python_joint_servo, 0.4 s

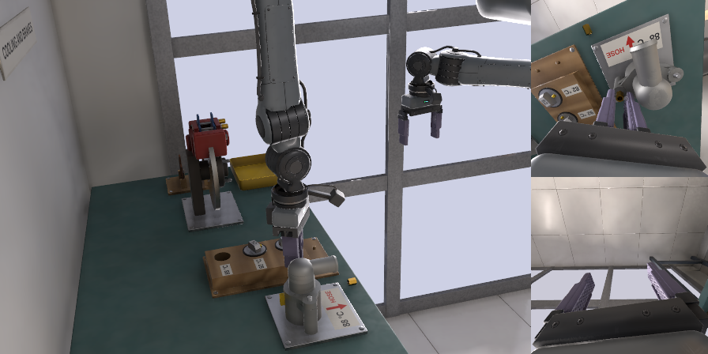R joints 7 -6 -38 88 1 -98 37, 391 30 140, 0 0 -100, 0 100 0, 94. L joints -25 98 -71 102 6 -5 142, 27 587 106, 0 0 -100, -77 64 0, 19. Torso joints 599. Base. Camera -894 980 715, 86 -32 -40, -38 -92 -7
right.servo_j([0.127, -0.097, -0.668, 1.544, 0.025, -1.704, 0.649])
right.gripper.move(0.094)
left.servo_j([-0.434, 1.715, -1.243, 1.787, 0.111, -0.082, 2.482])
left.gripper.move(0.019)
torso.move(0.599)
base.move(0.000, 0.000, 0.000)

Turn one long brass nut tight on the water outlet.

left.servo_j([-0.433, 1.701, -1.239, 1.774, 0.105, -0.081, 2.480])
left.gripper.move(0.008)
